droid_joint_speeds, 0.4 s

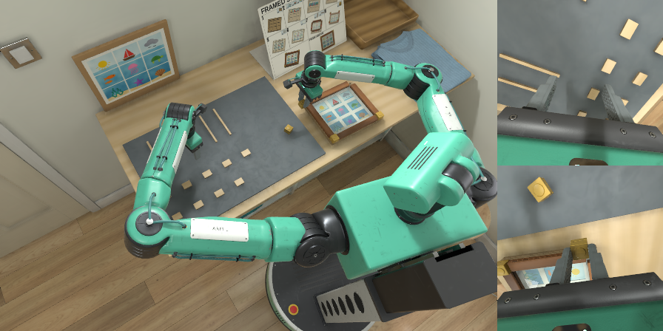R joints 87 14 -85 83 86 -93 -35, 617 10 87, 0 0 -100, 97 24 0, 25. L joints -35 111 29 106 105 -78 -38, 511 483 129, 0 -1 -100, -89 -45 1, 70. Torso joints 556. Base. Camera -68 481 1188, 39 -15 -91, -29 -96 3

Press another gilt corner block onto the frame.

[-0.07, 0.10, -0.01, -0.12, -0.05, 0.05, -0.16, 0.86, 0.00, 0.00, 0.00, 0.00, 0.00, 0.00, 0.00, 0.37, 0.000, 0.000, 0.000, 0.000]
